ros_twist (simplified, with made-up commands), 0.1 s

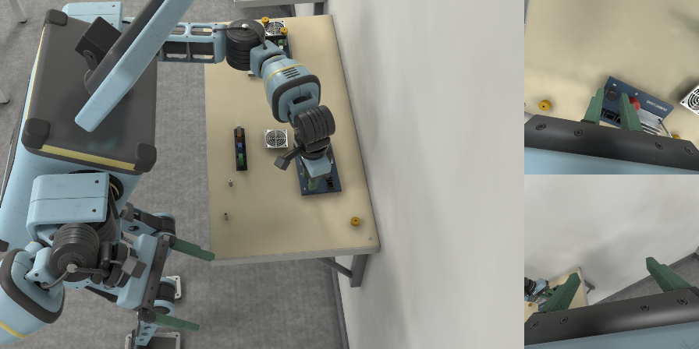R 289 -451 342, 85 -15 -51, -25 -96 -13, 110. L 532 -51 49, -1 0 -100, -27 96 0, 26. Base. Camera 386 -881 1272, 2 57 -82, 100 -8 -3

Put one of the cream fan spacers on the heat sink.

right_twist: {linear: {x: 0.000, y: 0.000, z: 0.000}, angular: {x: 0.00, y: 0.00, z: 0.00}}
right_gripper: {position: 0.110}
left_twist: {linear: {x: -0.085, y: -0.005, z: 0.060}, angular: {x: -0.12, y: 0.27, z: 0.36}}
left_gripper: {position: 0.036}
cmd_vel: {linear: {x: 0.000, y: 0.000}, angular: {z: 0.00}}
